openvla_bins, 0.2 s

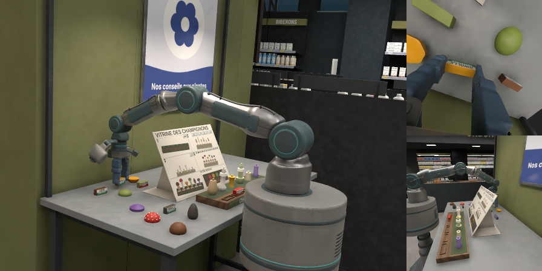R -372 196 1841, -9 99 12, -36 8 -93, 55. Base. Camera 569, 7 -98 -17

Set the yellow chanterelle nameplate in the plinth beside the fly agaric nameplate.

130 116 109 127 133 128 127 128 128 128
